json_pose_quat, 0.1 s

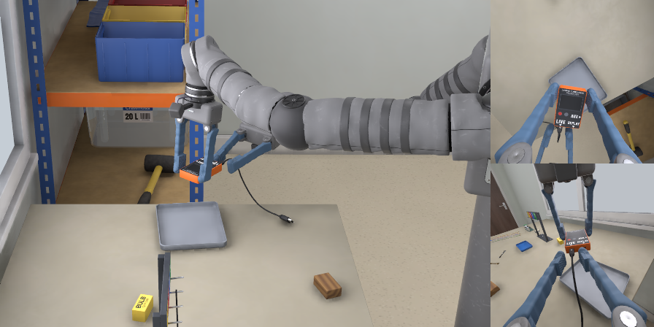R 628 -27 160, 32 93 -18, 94 -33 0, 26. L 674 63 175, 5 13 -99, 94 -33 0, 54. Camera 99 1552 984, 26 -86 -44, -95 -30 3
{"right": {"position": [0.628, -0.027, 0.160], "rotation": [0.370, -0.625, -0.446, -0.523], "gripper": 0.026}, "left": {"position": [0.674, 0.063, 0.175], "rotation": [0.040, -0.814, -0.577, -0.057], "gripper": 0.054}}

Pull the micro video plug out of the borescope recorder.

{"right": {"position": [0.631, -0.020, 0.160], "rotation": [0.369, -0.626, -0.446, -0.523]}, "left": {"position": [0.674, 0.062, 0.175], "gripper": 0.042}}
